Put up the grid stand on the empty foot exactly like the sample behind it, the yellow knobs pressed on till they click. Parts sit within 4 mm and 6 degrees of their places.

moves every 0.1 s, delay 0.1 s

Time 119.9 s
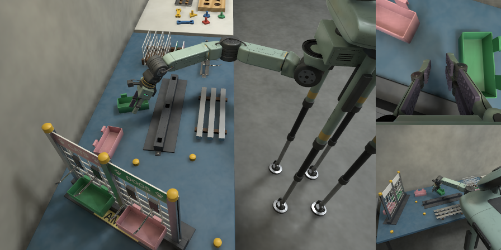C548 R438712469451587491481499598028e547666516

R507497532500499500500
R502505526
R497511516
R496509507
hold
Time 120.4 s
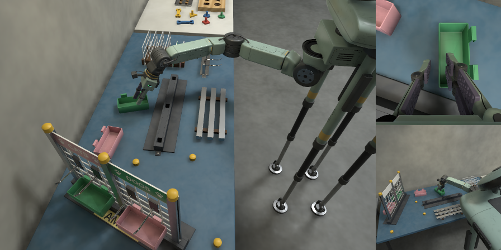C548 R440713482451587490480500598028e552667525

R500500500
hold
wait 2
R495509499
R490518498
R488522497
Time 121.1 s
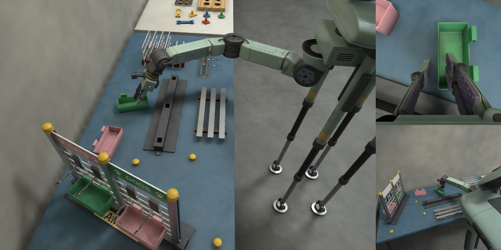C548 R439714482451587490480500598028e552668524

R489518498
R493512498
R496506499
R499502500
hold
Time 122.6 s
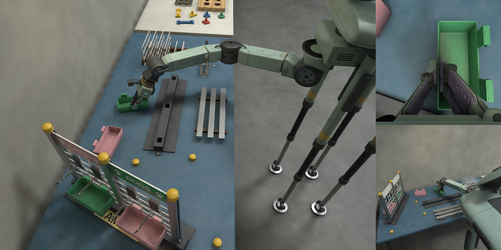C548 R434723481451587490480500598002e549672519

R502479498
R509477492500498500500
R517481485500497500500
R526482478500496500500e507494514
R533479472500494499500e508495514
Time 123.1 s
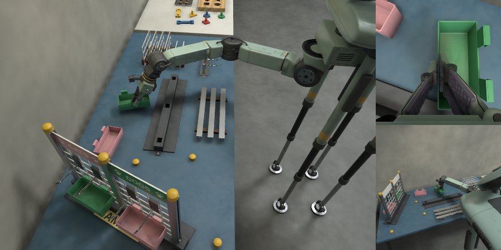C548 R438714478451587489478500597002e550668522

R537479469500494499500e507492512
R538480467501494499500
R538483468500494499500
R539483467500493499500
R540484467500493499500
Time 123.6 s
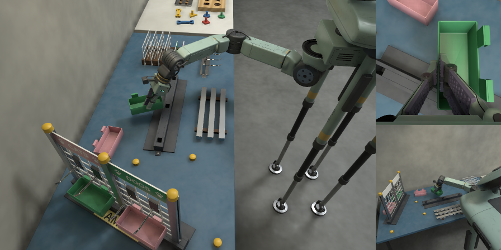C548 R459703459453587484467500594002e555662529

R540486466500493499500
R540487465500493499500
R540488466500494499500
R540490467499494500500
R540493467499494500500
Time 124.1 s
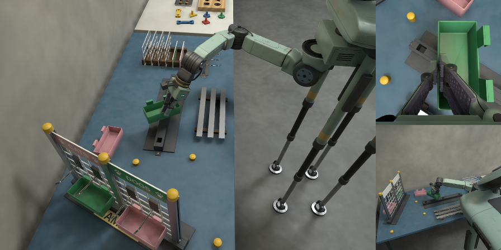C548 R478696443455587479457499590002e556658529

R540495467499494499500
R540496467500493499500
R534498472500494500500
R524499480500496500500
R513500489
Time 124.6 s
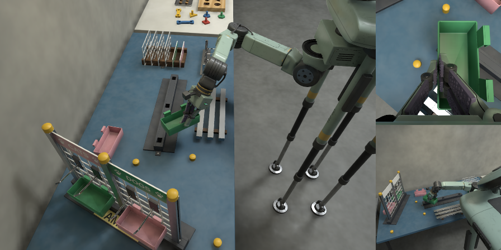C548 R499694426458587474447500585002e554655526

hold
hold
hold
hold
hold
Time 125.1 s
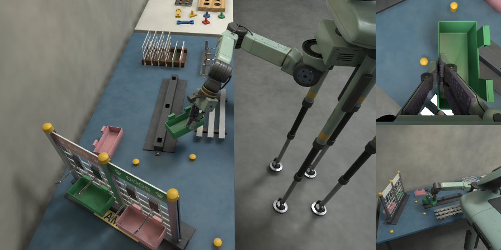C548 R502694423459587473446500584002e554655525

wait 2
B503498500
B513494500
R499500501 B523489500
B524488500
B515493500
hold
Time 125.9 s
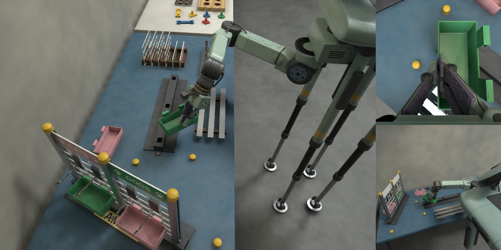C548 R494694428459587473446500584002e547655530

hold
hold
hold
hold
hold
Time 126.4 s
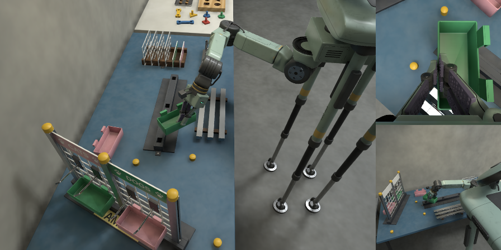C548 R494694428459587473446500584002e546655530

R511503492500499500500
R522506482
R532509473500498501500
R536510469500497500500
R538511468500497500500
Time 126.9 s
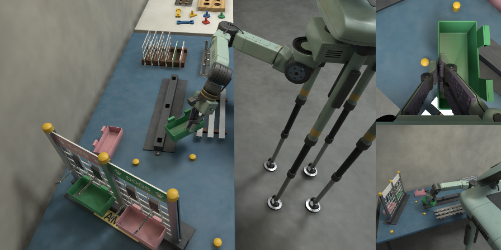C548 R504696420458587472444500583002e543654527

R539513467500497500500
R538517468500497500500
R537522470500497500500
R534528473
R529531476500498500500
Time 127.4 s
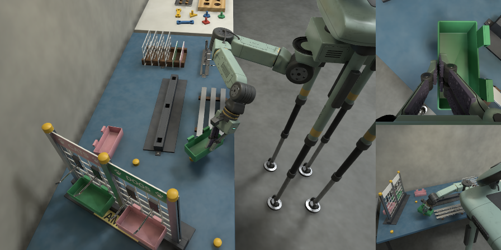C548 R524706403460586470440499580002e537654512

R520530484
R511526492500499499500
R505516497
hold
hold
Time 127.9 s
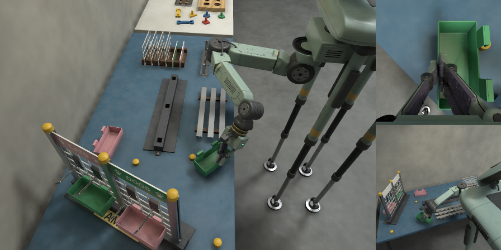C548 R531719397461587470438500579002e533660503

R500499500
R500501500
R500507500
R500513500
R500511500499500501500
R500506500499500501522
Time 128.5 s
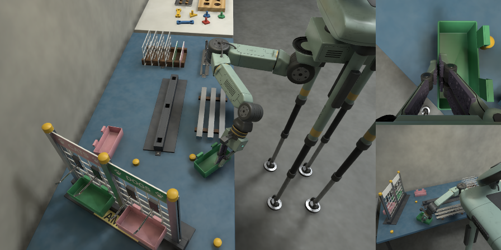C548 R531722396460586469438500579002e533662503

R500502500500500500500
R500501500
hold
hold
hold
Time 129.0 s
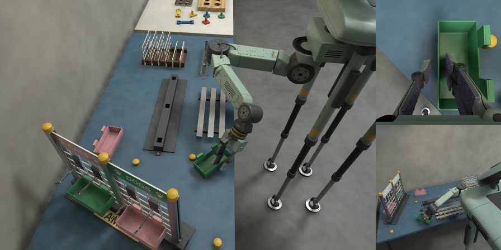C548 R531723396460586469438500579028e533663503

R501498501
R505488505
R510476509500501500510
R510471513498504498500
R506473518495509494500
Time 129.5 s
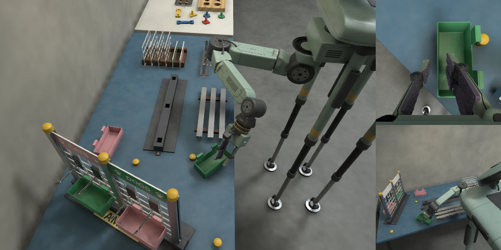C548 R534716399460586469439500579033e533660504

R500471527491519488500
R496470535488528483500
R493472539487533481500
R491476541487534480500
R489482541487535479500
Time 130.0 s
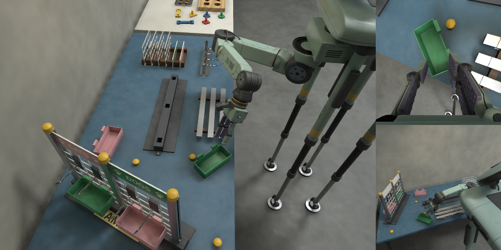C548 R533701416469589467482529594038e540661522

R487488541487536479500
R486497541488536479500
R485503541489536479500
R485509540489535479500e530525529
R485513540490535479500e531528527
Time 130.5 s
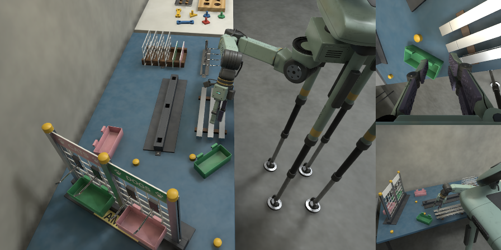C548 R527698438481591462555542572038e555671543

R486516539490535479500e531527522
R486518539491535478500
R486520539491534478500
R487521537492532479500
R490521532493528481500
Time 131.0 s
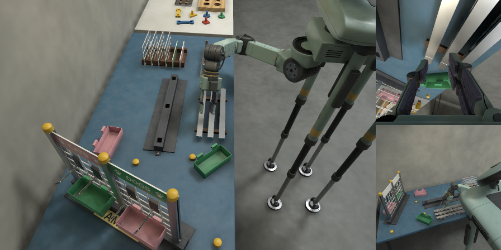C548 R519707459490588454597518514038e572685555

R493518523495521485500
R496511513498512492500
R498504504500503498500
hold
hold
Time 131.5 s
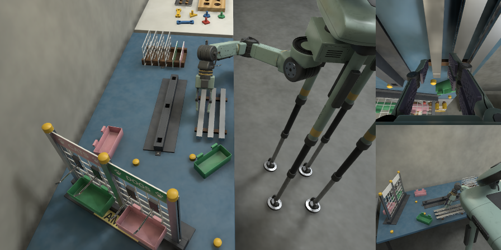C548 R517714468494586450599500488038e581691559

R499510501
R498521502
R497526503
R497522503
R498514502e503510498
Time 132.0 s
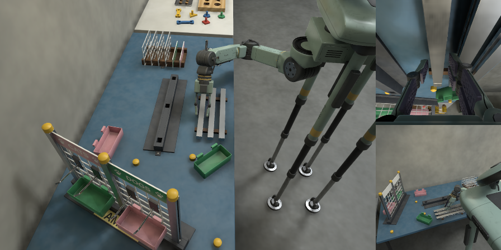C548 R516722469494587450599500489038e582695558

R499508501500500500462
hold
hold
hold
hold
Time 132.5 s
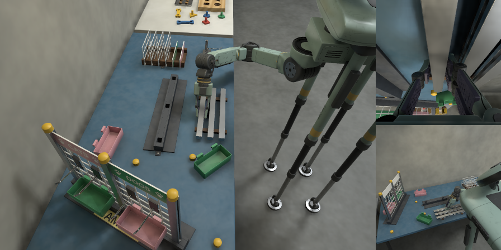C548 R515725469494586450599500489026e583698558

hold
R500498500
R500486500
R500474499501500501500
R495469494504496506500
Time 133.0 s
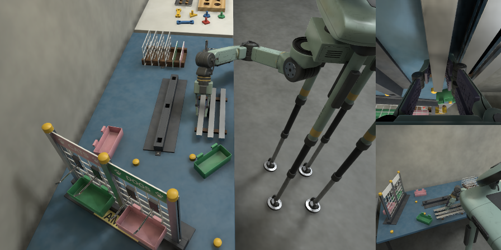C548 R515721469494587450599500488026e583697558

R490470488507492511500
R485470481511488517500
R482470478515486521500
R480470477517485521500
R479469476517484521500
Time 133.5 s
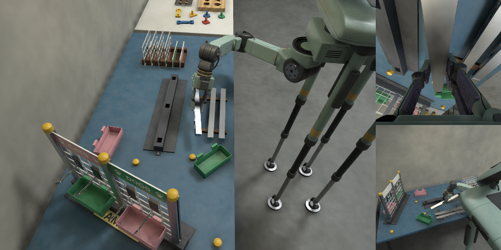C548 R508705461478591466596527510026e570680555

R479469476518484520500
R480468476520484519500
R480468476521484518500
R479469477521484518500
R479476478520485518500
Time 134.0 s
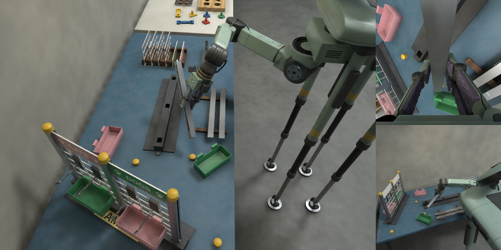C548 R497688448454588489573545551026e553656541

R479482478521484518500
R479490479521484517500
R478495479522484517500
R478499479523485516500
R478500479524486516500e487493470
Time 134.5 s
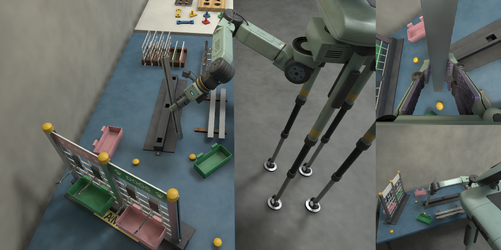C548 R484681435427568506536532588026e545637521

R479501480524487515500e485504470
R479503480524488514500
R481505481523490513500
R485506485520493511500
R491505492512496506500
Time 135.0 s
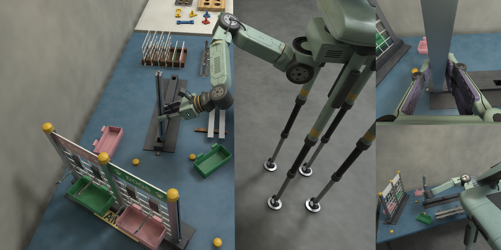C548 R474682425412545513514499599026e539636507

R497503498504499502500
hold
R500501500
hold
R499504499
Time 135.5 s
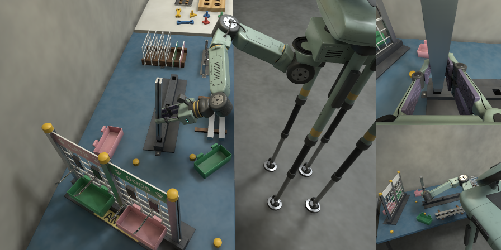C548 R472683424410541515513493599026e538635502

R499508499500499499500
R499510499
R500508500
R500504500
hold
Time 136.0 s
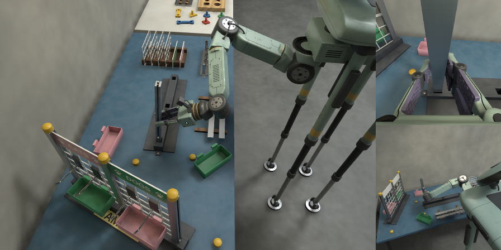C548 R472686423410541514512493599026e537637502

hold
R500502500
R501501500
R502500499
R502501498
R502501497
R501501498
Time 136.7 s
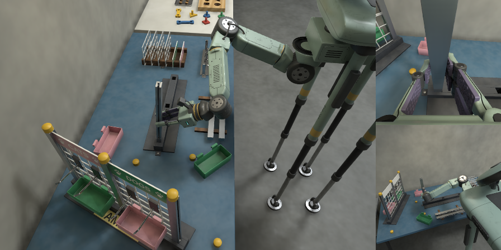C548 R473687423410542514512492599026e537637501

R499503500
R498504502498500499500
hold
hold
hold
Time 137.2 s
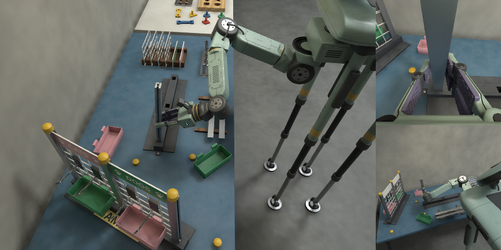C548 R472688423411543514512493599026e537638502

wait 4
R496504503497500497500
R493509506494499494500
R493513506494499495500
R495513504496500497500
R498510502
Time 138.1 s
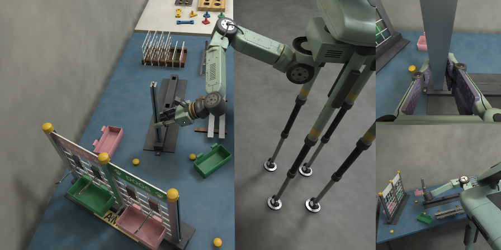C548 R470692426414549510511499599026e537642506

R499505501499500499512
R500502500
R500501500500500500500
hold
R502499500
